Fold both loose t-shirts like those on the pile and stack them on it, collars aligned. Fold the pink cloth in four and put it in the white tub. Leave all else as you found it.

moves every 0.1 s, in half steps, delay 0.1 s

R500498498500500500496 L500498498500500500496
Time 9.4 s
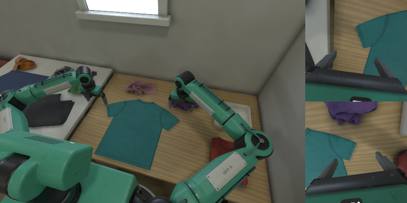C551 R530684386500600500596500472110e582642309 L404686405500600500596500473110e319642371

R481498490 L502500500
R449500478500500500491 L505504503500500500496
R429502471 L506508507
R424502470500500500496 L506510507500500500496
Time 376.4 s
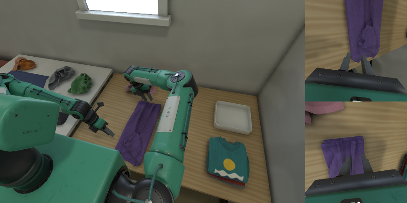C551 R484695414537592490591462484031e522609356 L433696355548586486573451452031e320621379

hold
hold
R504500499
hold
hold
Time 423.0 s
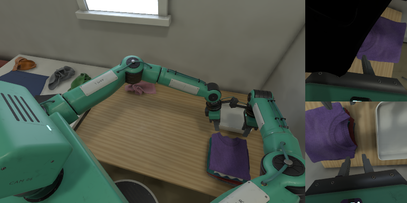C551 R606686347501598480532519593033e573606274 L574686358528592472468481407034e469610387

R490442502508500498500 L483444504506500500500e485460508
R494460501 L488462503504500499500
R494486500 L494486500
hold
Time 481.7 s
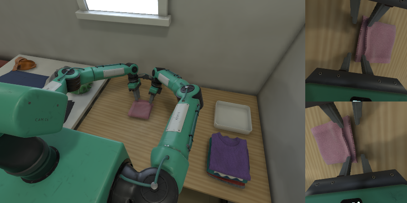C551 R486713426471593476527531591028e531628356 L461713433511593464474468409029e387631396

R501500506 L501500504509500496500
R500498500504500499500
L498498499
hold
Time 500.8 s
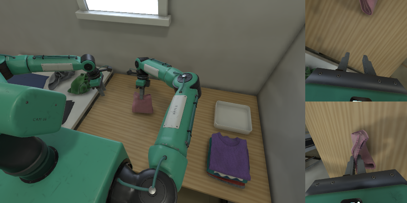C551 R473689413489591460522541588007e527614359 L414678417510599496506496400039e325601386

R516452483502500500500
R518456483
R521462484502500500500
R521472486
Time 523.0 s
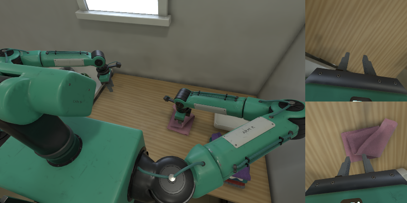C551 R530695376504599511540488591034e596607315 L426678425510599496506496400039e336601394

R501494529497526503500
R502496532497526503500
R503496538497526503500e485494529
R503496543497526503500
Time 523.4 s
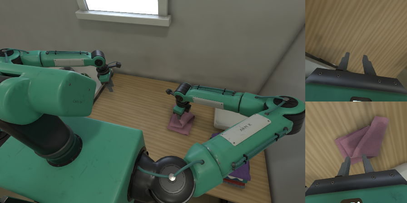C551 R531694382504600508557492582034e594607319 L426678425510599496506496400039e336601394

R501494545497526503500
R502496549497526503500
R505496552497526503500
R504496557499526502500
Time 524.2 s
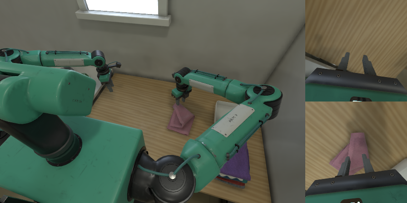C551 R533693406501600501584499554034e585609333 L426678425510599496506496400039e336600394

R500496523
hold
hold
R501498498
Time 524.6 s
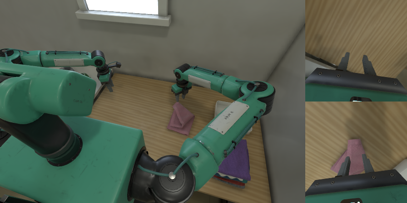C551 R533693411500600500588500548034e582608338 L426678425510599496506496400039e336601394

hold
R498502500500502498500
R490510502499514496500
R484520504501528496500
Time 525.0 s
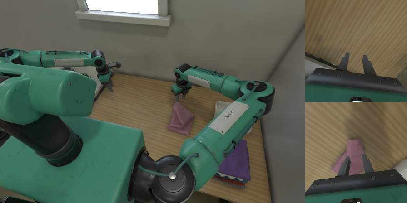C551 R533694412501600500588499547034e582608338 L426678425510599496506496400039e336601394

R481526507500534494500
R481526507500536494497
R481524507500536494497
R485522506502534493500
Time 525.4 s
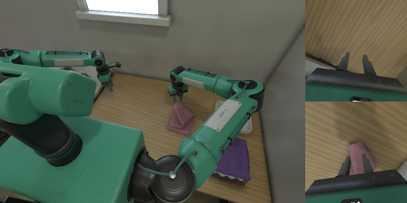C551 R529699414505600499597495523031e577611343 L426678425510599496506496400039e336601394

R484522504502534493500e473512525
R486524503500534494500e476510520
R490522502500534494500e476512520
R492522502500534494497e478512518
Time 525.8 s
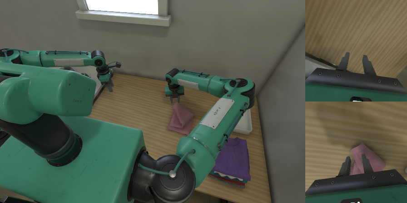C551 R526705415510599498599490497031e573613347 L426678425510599496506496400039e336600394

R494520501500534494500
R496520501501532496500
R498520499501520498500
R500520498
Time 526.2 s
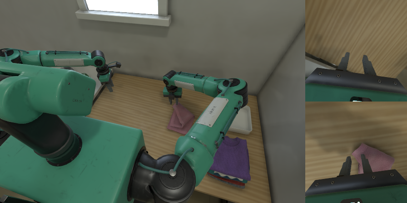C551 R524710416513599495595486474028e569616350 L425678425510599496506496400039e336600394

R500518498
R498518499500500500500
R500518498
R500516498
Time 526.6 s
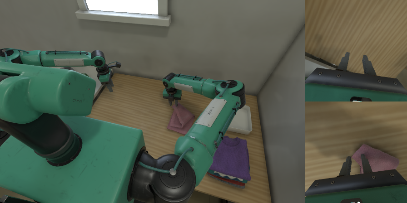C551 R524714416513599495595486473028e568619351 L426678425510599496506496400039e336600394

R500508498
R500502498
hold
R501498498
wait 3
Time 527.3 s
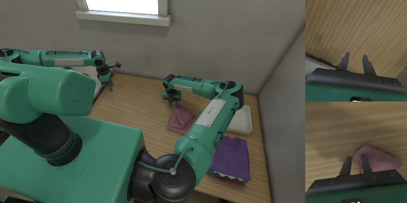C551 R524716416513599495595486473028e567620351 L426678425510599496506496400039e336600394

R501498498
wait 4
R501500498
R501504498
R501504498
R501504498
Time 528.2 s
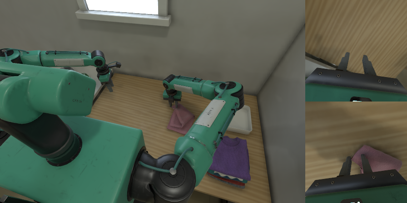C551 R524717416513599495595486473028e567620351 L426678425510599496506496400039e336600394

R501504498
R501506498
R501506498
hold
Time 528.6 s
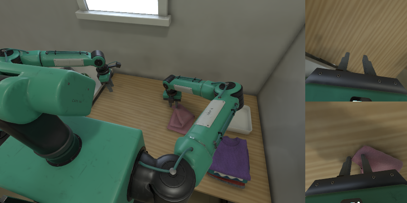C551 R524717416513599495595486473028e567621351 L425678425510599496506496400039e336600394

hold
R501504498500500498497
R503504497499500494500
R505504497498500492495
R505504495498500492500
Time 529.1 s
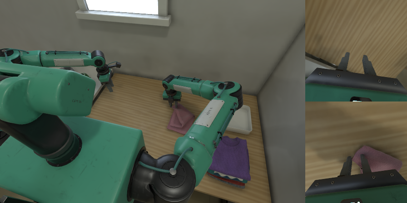C551 R525717416515599495595484473023e566621352 L425678425510599496506496400039e336600394

R505504495498500492497
R505502495498500492500
R507502496498500492497
R507504496498500492500
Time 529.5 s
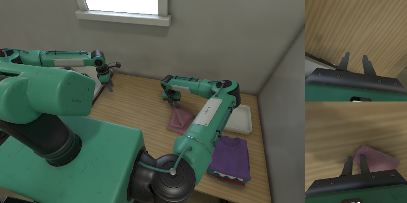C551 R525717415521598493594478473018e565620353 L425678425510599496506496400039e336600394

R509502496498500492491
R513504495498500492491
R511502495499500494495
hold
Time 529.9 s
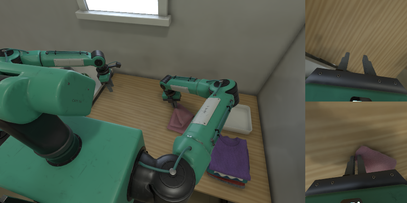C551 R527717415526596492593473474008e563620354 L425678425510599496506496400039e336600394

hold
hold
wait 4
R501490498
R501480498
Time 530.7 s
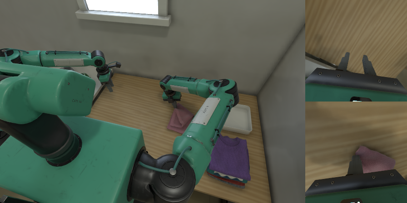C551 R527717415526596492592472474000e563620354 L425678425510599496506496400039e336600394

R500474498
R498474499500500500510
R498474499500500502500
R498474499503500505509
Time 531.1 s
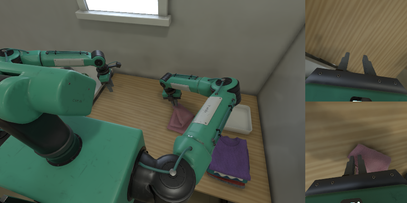C551 R527712415526596492592472474010e564618354 L426678425510599496506496400039e336600394

R498474499504500507500
R496474499502500508509
R495476497501502506500
R495478497501502506510
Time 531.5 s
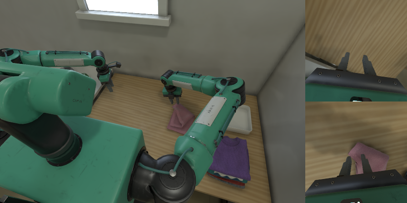C551 R526707415521597494594478473028e567615352 L426678425510599496506496400039e336600394

R495476497502500508500
R495478497504500507500e509488494
R497486497
hold
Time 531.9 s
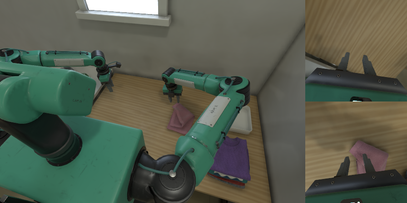C551 R525702415517598496594483472038e569613350 L426678425510599496506496400039e336600394

hold
hold
hold
R500500498499484502500
R498500500497468505500
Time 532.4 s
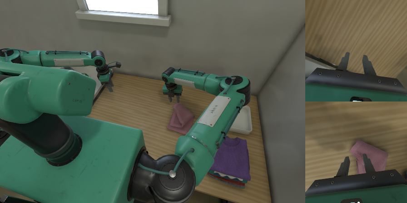C551 R525702415517598496595483473038e570612350 L426678425510599496506496400039e336600394

R498500500497462505500
R498500499499462504500
R498500499499464504500
R500500498499464502500e500500500
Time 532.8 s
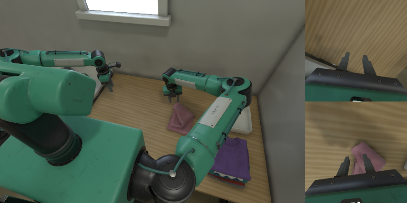C551 R524703415514599498599486501038e571613349 L426678425510599496506496400039e336600394

R500502498497462503500
R498502500497462505500
R498504500499464504500
R500502498499464504503
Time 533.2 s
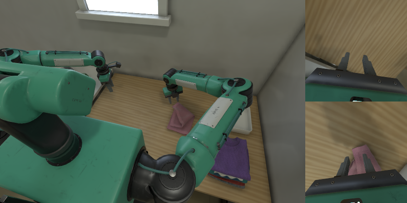C551 R524704416512599500595489528038e571613348 L426678425510599496506496400039e336600394

R500504498497464505500e500502500
R498504499497462505500
R498504499499462504500
R500504498499464504500
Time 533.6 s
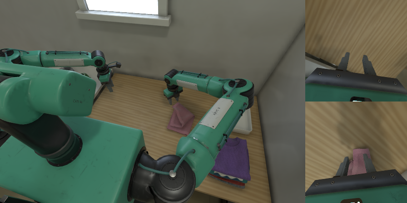C551 R524705416508600501584493554041e572614347 L426678425510599496506496400039e336601394

R500506498497464505500
R500506498497464505500
R500508498499462504500e497506503
R500506498499464502500
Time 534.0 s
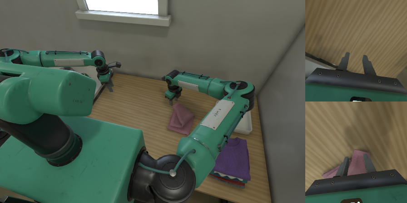C551 R524706416504600501566496575041e573616346 L426678425510599496506496400039e336601394

R498506499499464502500
R500508498497462505500
R502508500497462505500
R502508500499466504500
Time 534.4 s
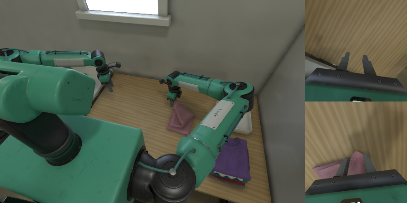C551 R523708416502600500543499590041e573617346 L426678425510599496506496400039e336600394

R500510498500480502500
R500514498500494500500
R500516498
R500520498500500500500
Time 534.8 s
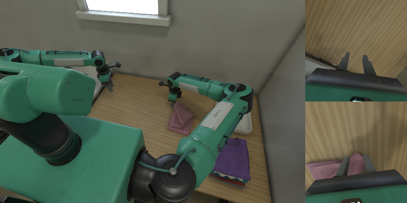C551 R523711416500600500531500595041e573619346 L426678425510599496506496400039e336600394

R500522498
R499520496e490510509
R500510498
hold
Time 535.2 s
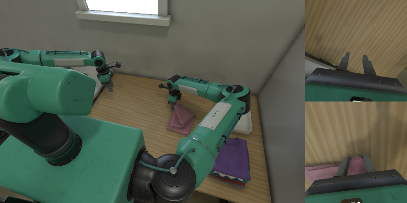C551 R523716416500600500531500595041e572621347 L426678425510599496506496400039e336600394

R501498498
hold
R501500498
R500502498
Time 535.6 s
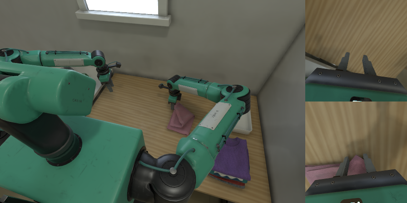C551 R523716416500600500531500595041e572621347 L426678425510599496506496400039e336600394

R500504498
R500504498
R500504498
R500504498
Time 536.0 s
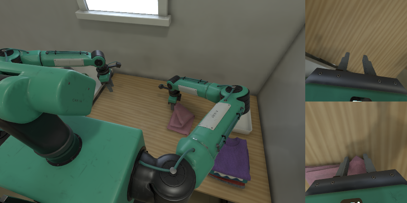C551 R523717416500600500531500595041e572622347 L426678425510599496506496400039e336600394

R501504498
R501504498
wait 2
R501488498
R502476500500500502497
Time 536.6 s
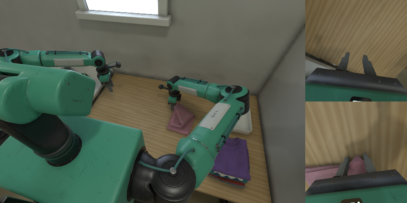C551 R523717416500600500531500595041e572622347 L425678425510599496506496400039e336600394

R502476500
R501480498500500502490
R503488497
R510496498500500500510
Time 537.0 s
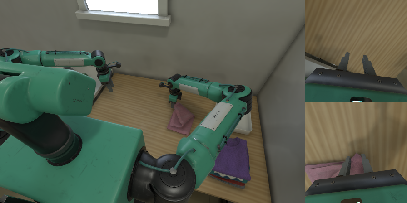C551 R524713416499600500531500595030e573620346 L426678425510599496506496400039e336600394

R512500499
R512502497
R507504496
R503508497
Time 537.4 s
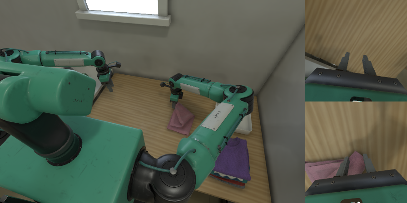C551 R526713416499600500531500595040e574620345 L426678425510599496506496400039e336600394

R500514498
R500516498
R500510498
hold
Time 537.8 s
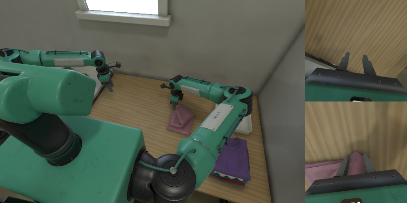C551 R526716416499600500531500595040e574622345 L426678425510599496506496400039e336600394

hold
hold
R500502500
hold
R500502498
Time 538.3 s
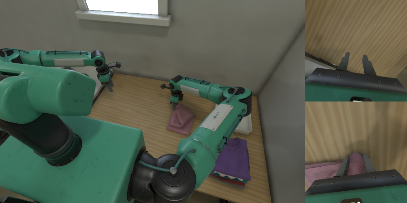C551 R526717416500600500531500595040e573622346 L426678425510599496506496400039e336600394

hold
hold
R500504498
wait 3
R500504498500500500495
hold
hold
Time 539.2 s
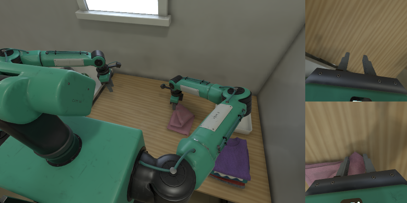C551 R526717416500600499531501595035e573623346 L426678425510599496506496400039e336600394

hold
R501502498502500500495
hold
R501504498500500502496
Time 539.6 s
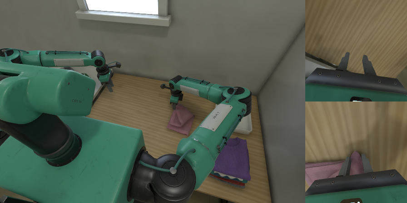C551 R526717416500600500531500595031e573623346 L426678425510599496506496400039e336600394

hold
R500504498500500500495
hold
R500504498502500500495
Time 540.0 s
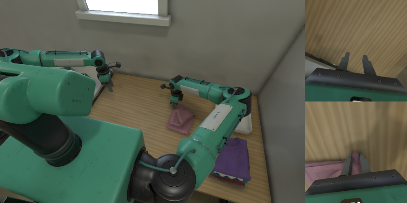C551 R526717416500600499531501595023e573623346 L426678425510599496506496400039e336600394

hold
R501504498500500500496
hold
R501502498500500500493
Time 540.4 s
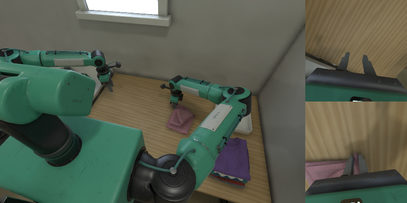C551 R526717416500600499531501595015e573623346 L426678425510599496506496400039e336600394

R501504498502500500493
hold
hold
hold
